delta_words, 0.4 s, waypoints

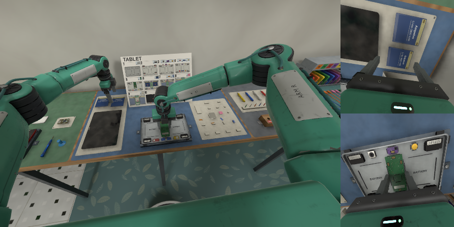R -31 555 413, 0 100 0, 99 0 14, 43. L -360 510 619, 0 100 -1, -13 1 99, 98. Base. Camera 574, 0 74 67, 100 0 0

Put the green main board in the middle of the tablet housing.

R left 1 down 1 tipaway 0 open 3 L right 1 tipaway 0 B501500500
